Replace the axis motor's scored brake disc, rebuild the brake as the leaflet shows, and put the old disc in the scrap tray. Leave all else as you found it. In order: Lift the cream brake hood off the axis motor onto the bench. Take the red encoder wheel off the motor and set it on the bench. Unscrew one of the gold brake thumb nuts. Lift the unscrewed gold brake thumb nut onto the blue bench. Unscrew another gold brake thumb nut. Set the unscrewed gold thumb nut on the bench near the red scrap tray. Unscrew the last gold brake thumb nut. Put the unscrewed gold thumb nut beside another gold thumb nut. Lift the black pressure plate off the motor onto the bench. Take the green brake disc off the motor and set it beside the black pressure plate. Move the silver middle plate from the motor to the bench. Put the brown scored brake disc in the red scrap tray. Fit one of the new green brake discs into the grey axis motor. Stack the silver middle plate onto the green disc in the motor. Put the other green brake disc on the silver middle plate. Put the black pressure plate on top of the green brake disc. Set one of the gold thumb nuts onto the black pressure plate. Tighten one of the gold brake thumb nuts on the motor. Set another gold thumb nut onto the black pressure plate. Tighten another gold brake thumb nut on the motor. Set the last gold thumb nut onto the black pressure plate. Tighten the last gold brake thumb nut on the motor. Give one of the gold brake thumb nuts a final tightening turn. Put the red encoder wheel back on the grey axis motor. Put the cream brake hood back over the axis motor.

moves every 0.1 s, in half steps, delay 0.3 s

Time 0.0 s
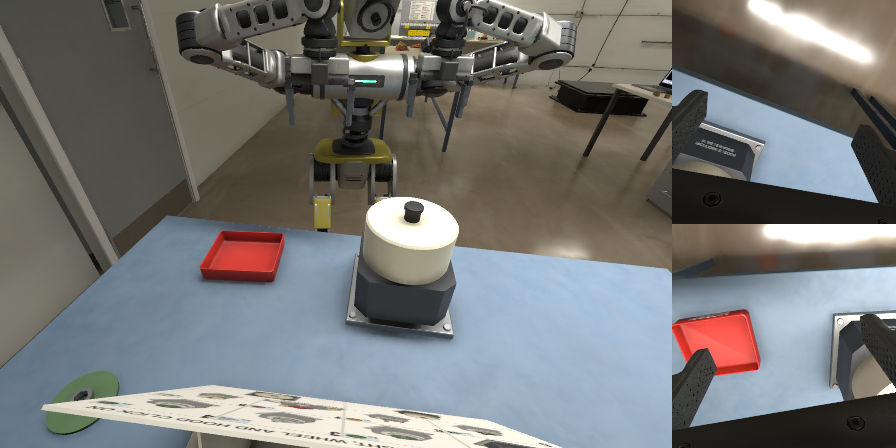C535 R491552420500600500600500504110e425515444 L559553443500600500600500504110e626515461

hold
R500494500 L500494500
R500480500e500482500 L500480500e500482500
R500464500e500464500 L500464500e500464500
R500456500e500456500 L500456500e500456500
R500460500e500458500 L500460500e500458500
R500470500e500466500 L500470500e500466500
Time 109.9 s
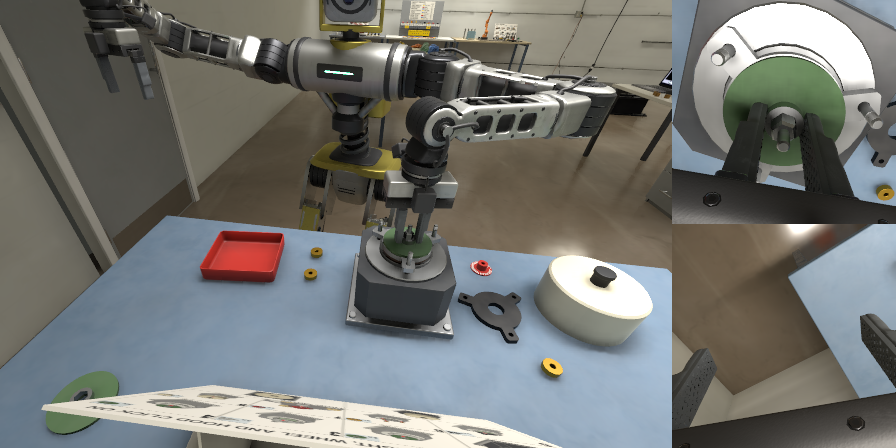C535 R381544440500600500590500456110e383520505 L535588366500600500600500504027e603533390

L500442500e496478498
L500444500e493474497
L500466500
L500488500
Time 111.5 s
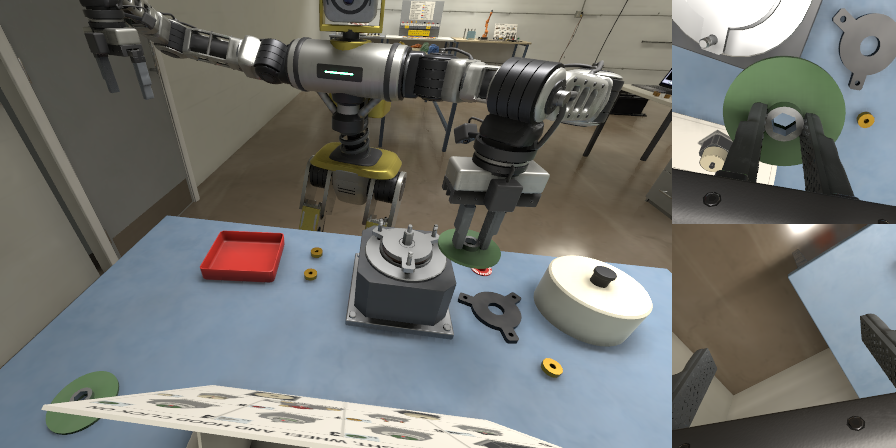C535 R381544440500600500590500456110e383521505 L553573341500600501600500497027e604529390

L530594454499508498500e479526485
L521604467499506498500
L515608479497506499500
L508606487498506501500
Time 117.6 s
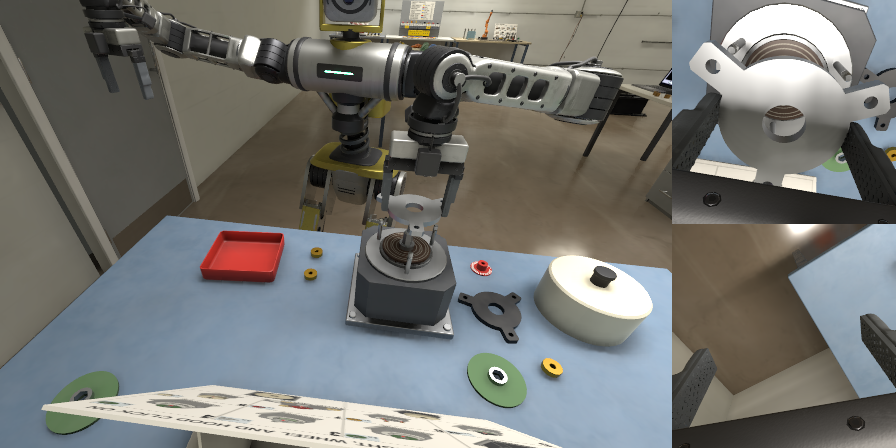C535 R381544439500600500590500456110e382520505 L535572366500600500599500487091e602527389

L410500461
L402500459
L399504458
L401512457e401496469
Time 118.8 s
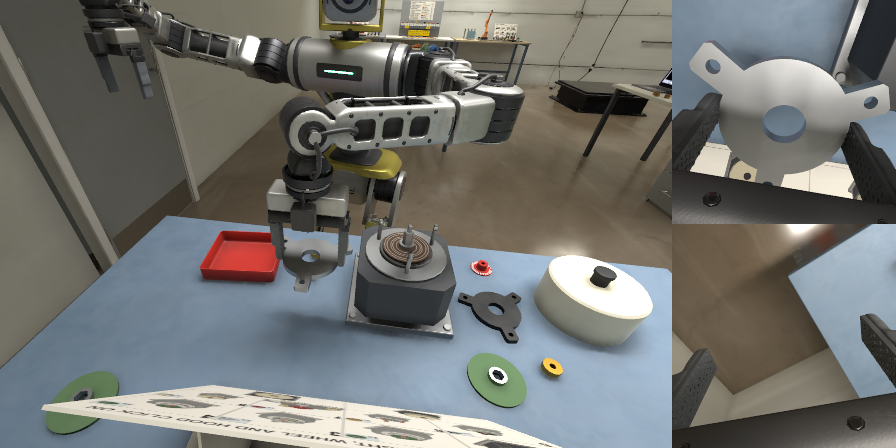C535 R381544439500600500590500456110e382520505 L489588347500600500599500487091e556532375

L493586497e480544510
L499570498e487534509
L500552500e490526507
L502536499e492518505
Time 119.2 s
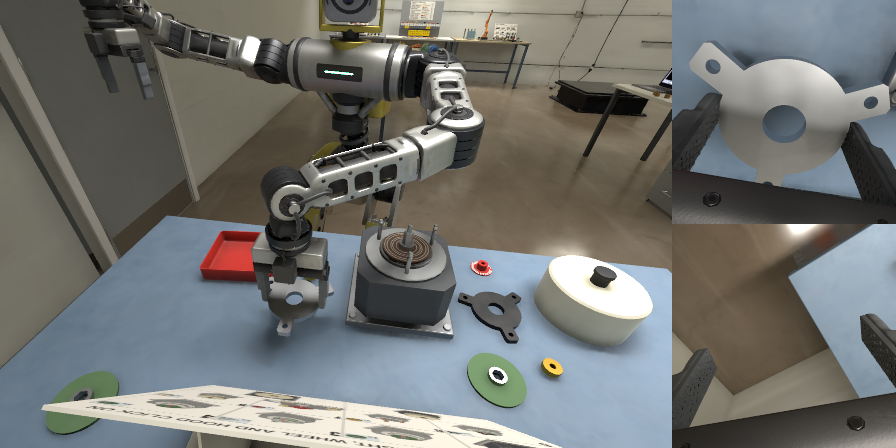C535 R381544439500600500590500456110e382520505 L483610345500600500599500487091e547543376

L500516500
hold
hold
hold
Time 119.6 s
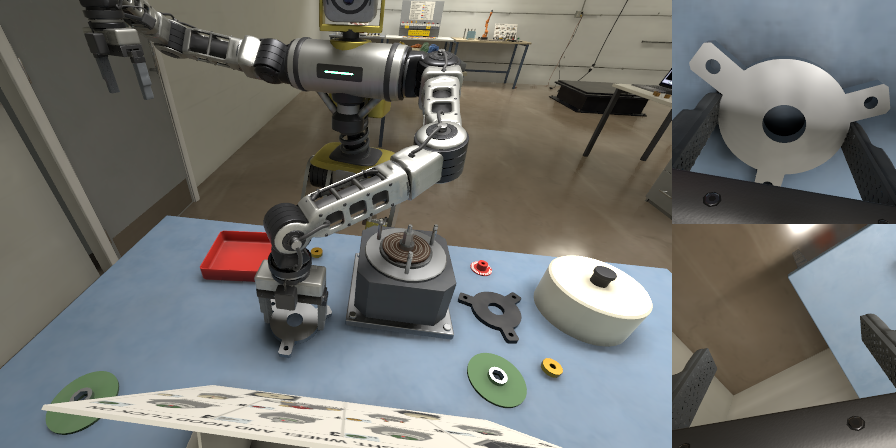C535 R381544439500600500590500456110e382521505 L483623344500600500599500487091e544550378

hold
hold
L500500500500500500519
hold
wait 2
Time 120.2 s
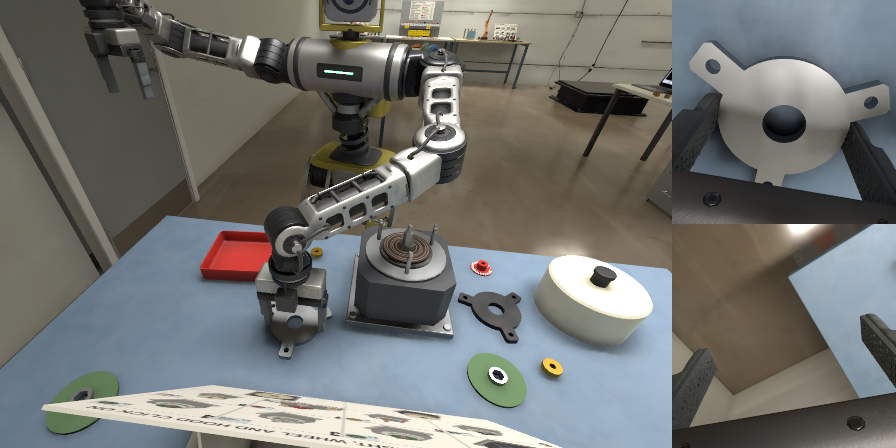C535 R381544439500600500590500456110e382520505 L483624344500600500599500487091e544550378

hold
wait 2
L501466502
L501430502500500500460
L503408501500500500460
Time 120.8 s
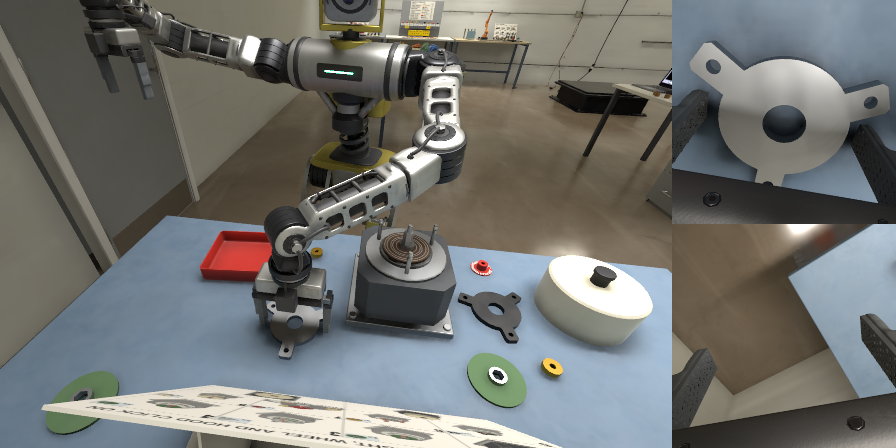C535 R381544440500600500590500456110e382520505 L483624344500600500599500487110e544550378

L508402502500500500460e523448488
L516396506500500500474e531446489
L526398511e538448492
L537404517
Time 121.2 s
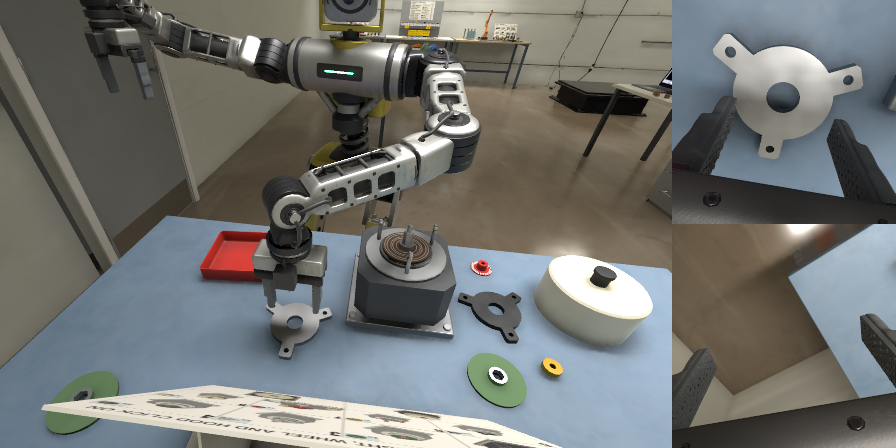C535 R381544440500600500590500456110e382520505 L483608345499600500599500487070e547544377

L549410521
L560418526
L570430531
L582452535
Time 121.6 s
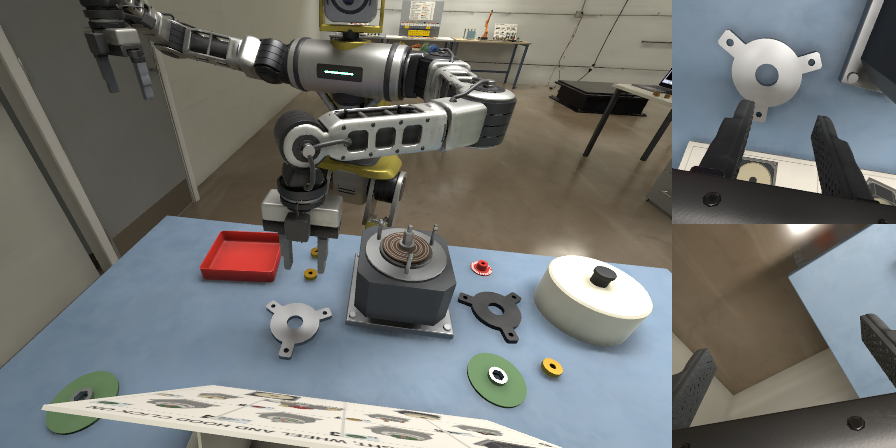C535 R381544440500600500590500456110e383521505 L490587347499600499599501487044e555533375

L592470538
L595486541e592492528
L597494542
L598500544
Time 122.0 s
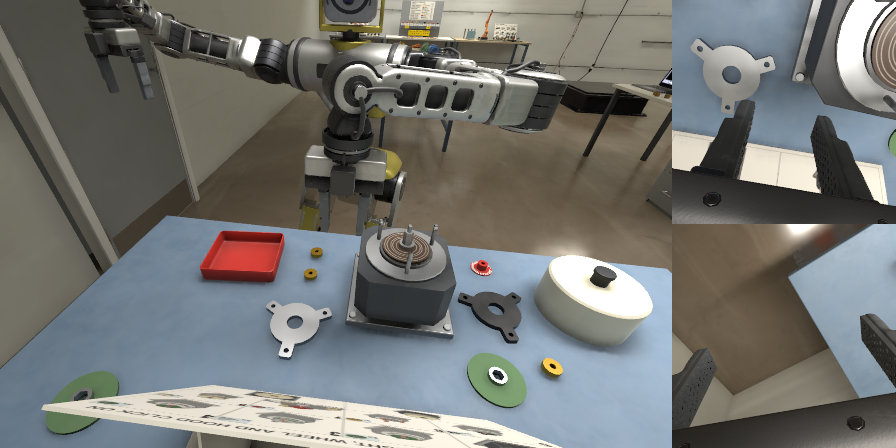C535 R381544440500600500590500456110e382521505 L506573354499600499599501487044e572527376

L594510542
L567542530
L537572517
L516576506
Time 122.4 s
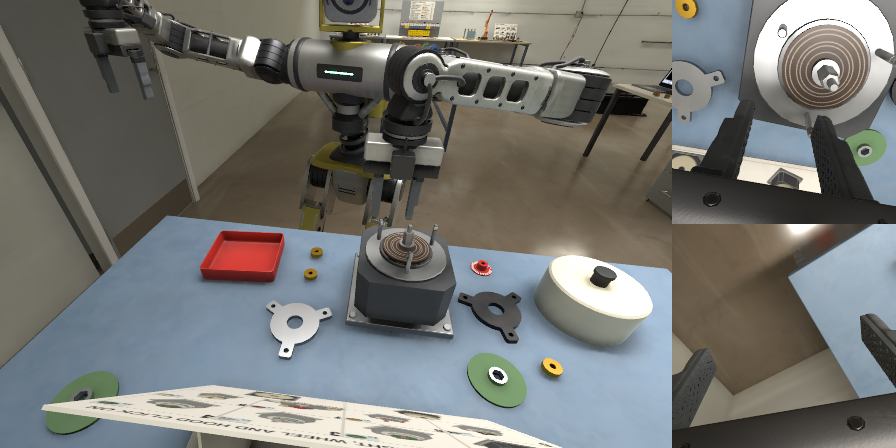C535 R381544440500600500590500456110e383521505 L524572362499600499599501487044e593527384

L506560501
L500546500
L500536500
L500520500
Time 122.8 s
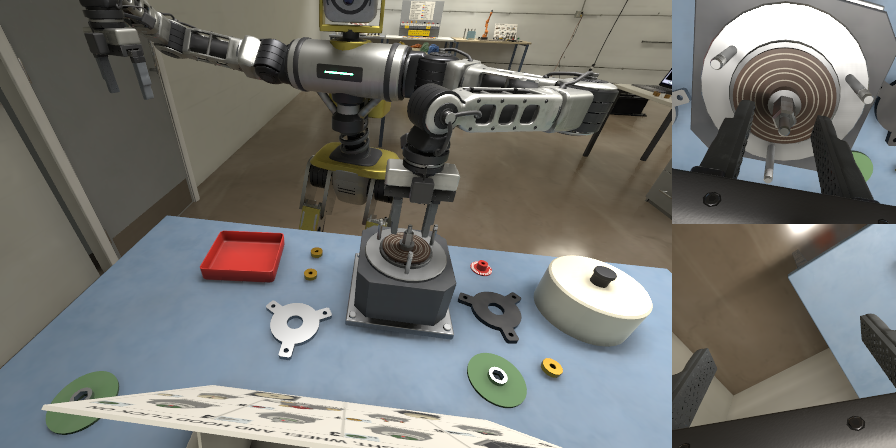C535 R381544440500600500590500456110e382521505 L535585366500600500599500487044e603532390

hold
L500500500
hold
L500500500500500500472
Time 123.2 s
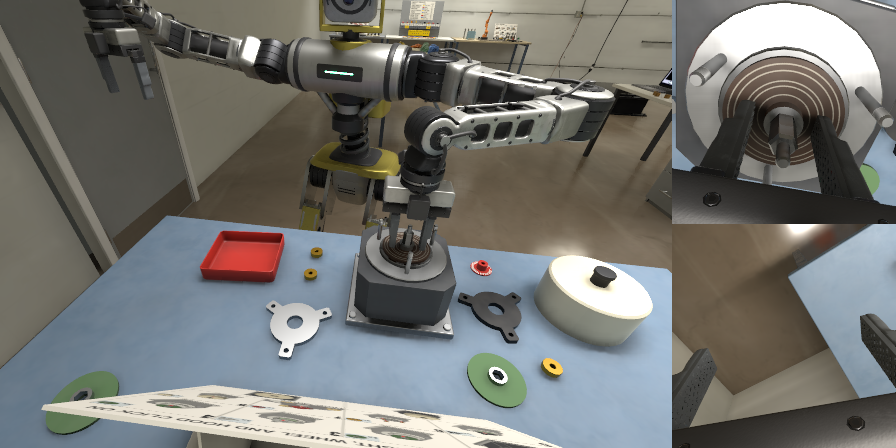C535 R381544440500600500590500456110e382521505 L535592366500600500599500487044e603534390

hold
hold
hold
hold
hold
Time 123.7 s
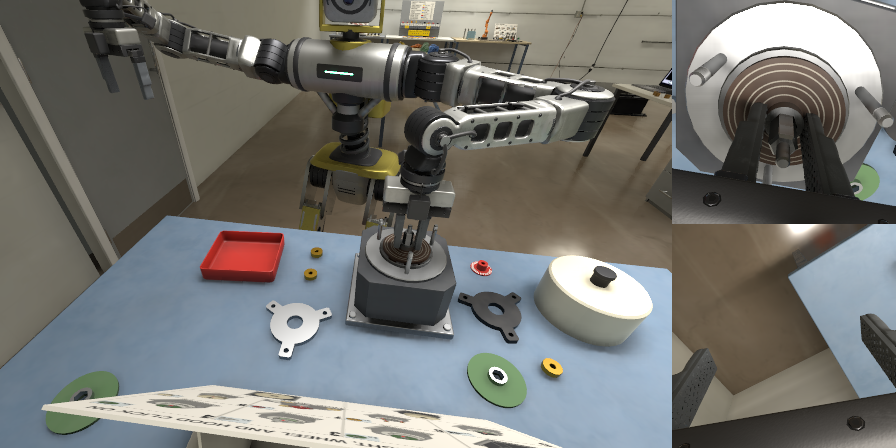C535 R381544440500600500590500456110e383521505 L535592366500600500599500487027e603535390

L500478500e499484498
L500454500
L500442500
L500442500
L500432500
L500430500
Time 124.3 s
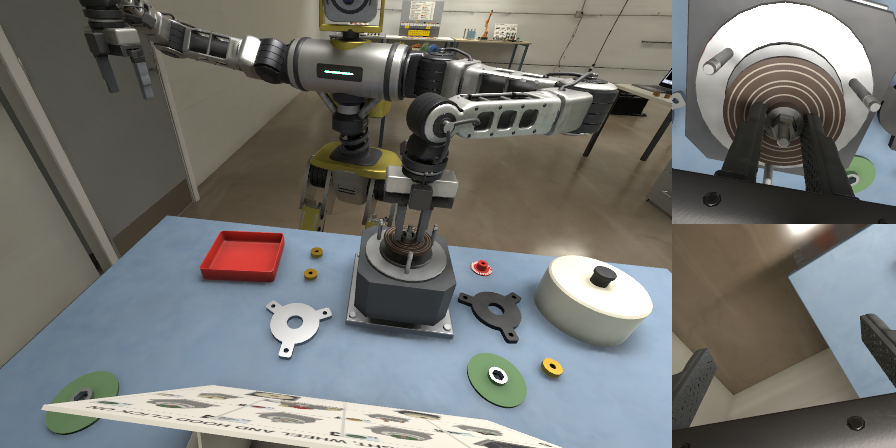C535 R381544440500600500590500456110e382521505 L535585366499600500599501487027e603532390

L500454500
hold
hold
hold
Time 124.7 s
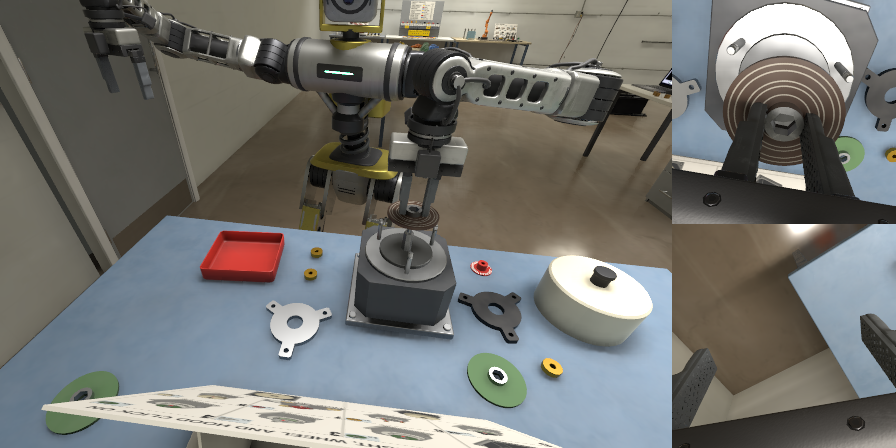C535 R381544440500600500590500456110e382521505 L535571366499600500599501487027e602528389

L465500508
L430500517
L407502522
L399504525e418486458
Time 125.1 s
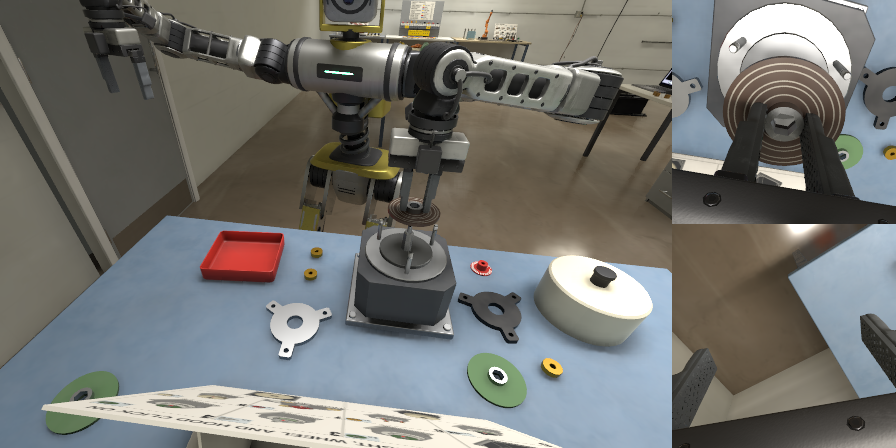C535 R381544440500600500590500456110e382521505 L534571366500600500599500487027e602527389

L395506525e410490461
L395510525e404496467
L397522524
L401534524
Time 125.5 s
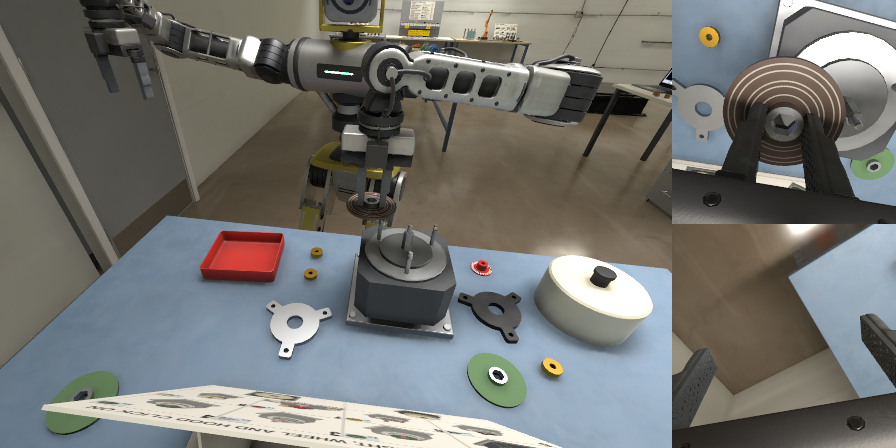C535 R381544440500600500590500456110e382521505 L514572371500600500599500487027e587526381

L407546522
L412556522
L412560522
L413562521e413524506
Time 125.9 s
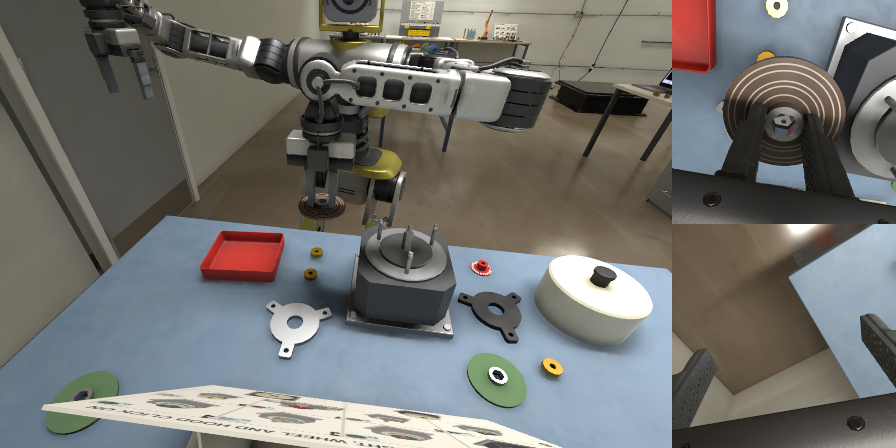C535 R381544440500600500590500456110e382521505 L492577377500600500599500487027e566527375

L415564519
L414564518
L415564519
L417562518
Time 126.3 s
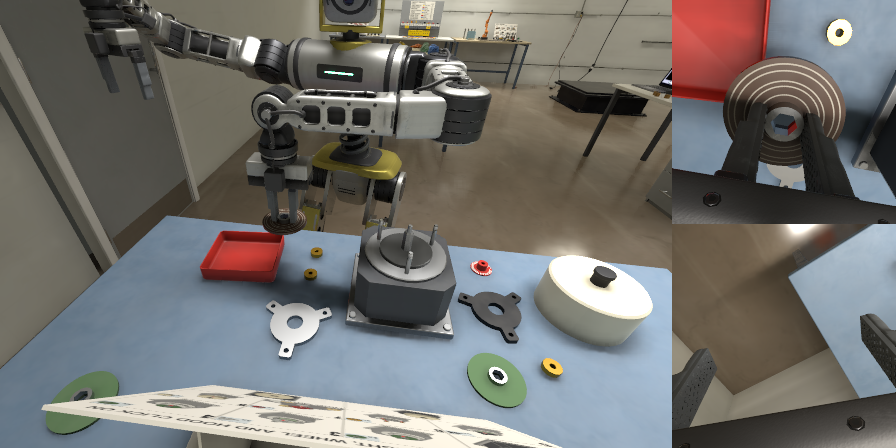C535 R381544440500600500590500456110e383521505 L472591382500600500599500487027e546532375

L427560516
L444554513
L470532505
hold
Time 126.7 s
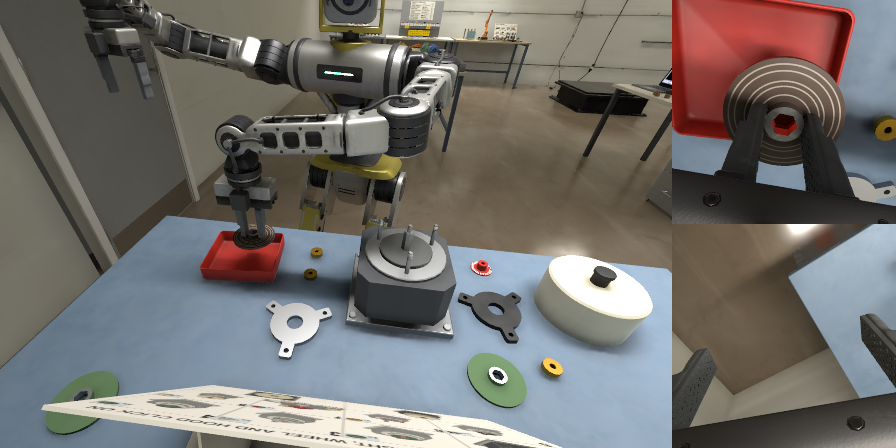C535 R381544440500600500590500456110e382521505 L454604387500600500599500487027e528540381

hold
L502500499
L500504500
L500520500501500502500
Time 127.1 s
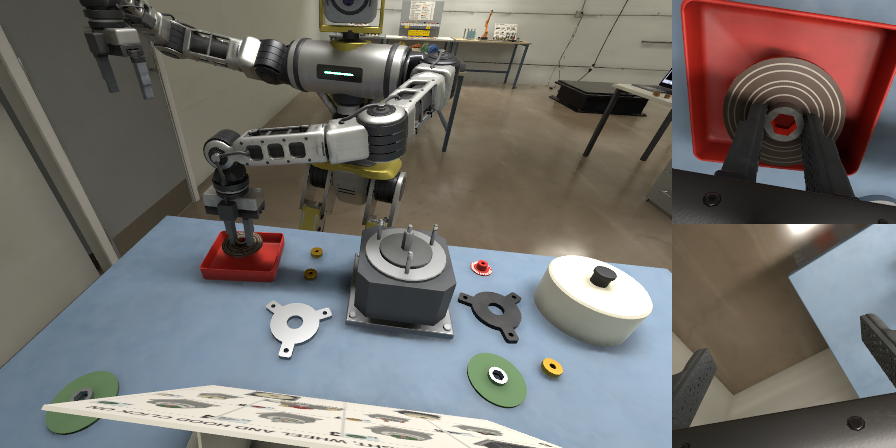C535 R381544440500600500590500456110e382521505 L448610388500600500599500487027e520545386

L500538500502500503500
L502544499e500518504
L500538500
L498530501
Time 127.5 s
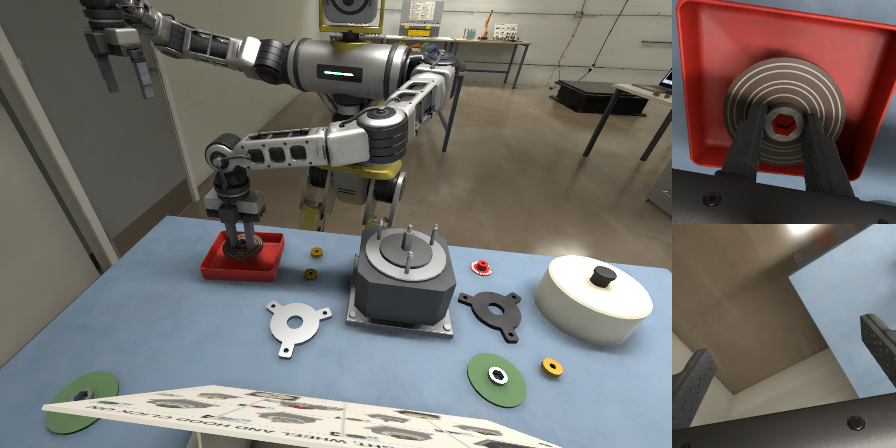C535 R381544440500600500590500456110e382521505 L448613388499600500599501487027e520546386

L500524500
L502512499
L500504500
hold
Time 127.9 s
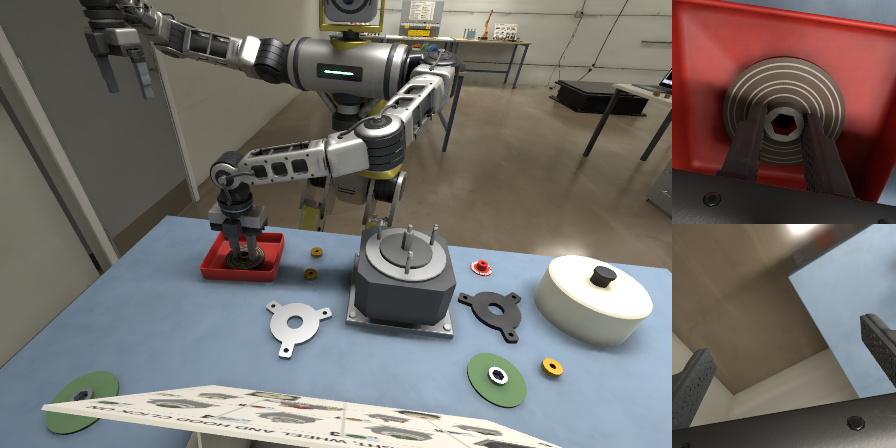C535 R381544440500600500590500456110e382521505 L448621388498600501599502487027e520550388

hold
L500504500501500502517
hold
hold
